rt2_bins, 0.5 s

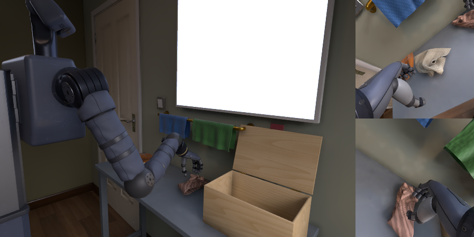R 574 -249 80, 7 -2 -100, 98 -20 8, 44, tips 15 18 124, 21 76 126, 4 76 126, -13 77 122, -27 79 110. L 454 139 130, 0 -1 -100, -99 14 0, 73, tips 15 -3 125, 21 -91 126, 4 -91 125, -12 -92 122, -28 -93 108. Camera -224 -815 506, 77 62 -15, 63 -77 1

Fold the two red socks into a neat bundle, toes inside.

0 86 132 114 127 124 111 130 128 128 128 128 128 128 129 129 128 128 128 128 128 128 128 128 128 128 128 128 128 61 128 128 128 128 128 128 128 128 128 128 128 128 128 128 128
